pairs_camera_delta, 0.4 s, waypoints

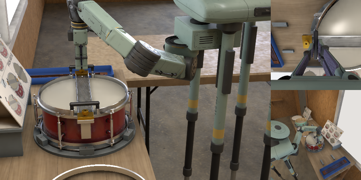R -209 -100 1747, -1 91 41, 13 41 -90, 11. Base. Camera 1658, 1 -91 -41

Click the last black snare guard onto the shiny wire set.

position x=+0 y=+6 z=+3 grip=-5 | base forward=+0 left=+0 turn_left=+0.0
